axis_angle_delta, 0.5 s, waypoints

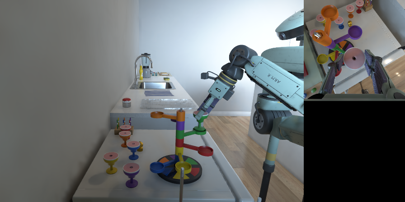R 532 37 1067, 43 -25 -87, -50 -87 0, 55. Base. Camera 732 730 1292, -1 -97 -25, -100 1 0

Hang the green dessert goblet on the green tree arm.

position: -0.1 0.1 -1.2; gripper: 6.9
base: 0.0 0.0 0.0
